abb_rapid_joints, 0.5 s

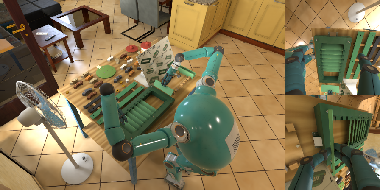R joints 144 113 -108 136 126 -53 -42, 383 -192 116, 11 62 -78, 8 78 63, 2, tips 0 -10 144, 12 9 146, -12 9 146. L joints 151 96 -90 104 -58 105 37, 437 315 244, -2 -10 -99, 99 -11 -1, 126, tips 0 75 145, 12 -74 147, -12 -74 147. Torso joints 337. Base. Camera -60 744 1122, 39 -55 -74, -82 -57 0
T_ROB_R: MoveAbsJ [143.7,113.2,-107.6,136.3,126.1,-52.5,-42.4], vmax, fine, tool0;
T_ROB_R: g_MoveTo 1.7;
T_ROB_R: Set_thumb [0.0,-9.9,144.5];
T_ROB_R: Set_index [11.5,8.9,146.2];
T_ROB_R: Set_middle [-11.5,8.9,146.4];
T_ROB_L: MoveAbsJ [150.5,96.1,-89.8,103.9,-58.0,105.5,37.5], vmax, fine, tool0;
T_ROB_L: g_MoveTo 126.1;
T_ROB_L: Set_thumb [0.0,75.1,145.4];
T_ROB_L: Set_index [11.5,-74.0,146.6];
T_ROB_L: Set_middle [-11.5,-74.0,146.6];
Set_torso [336.7];
Set_base [0.0,0.0,0.0];

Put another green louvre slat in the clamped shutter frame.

T_ROB_R: MoveAbsJ [139.0,99.7,-110.9,140.4,120.6,-27.4,-34.2], vmax, fine, tool0;
T_ROB_R: g_MoveTo 0.0;
T_ROB_R: Set_thumb [0.0,14.6,129.7];
T_ROB_R: Set_index [11.5,-11.3,135.6];
T_ROB_R: Set_middle [-11.5,-11.7,135.8];
T_ROB_L: MoveAbsJ [150.6,96.2,-89.8,103.9,-58.0,105.5,37.5], vmax, fine, tool0;
Set_base [0.1,0.0,0.0];
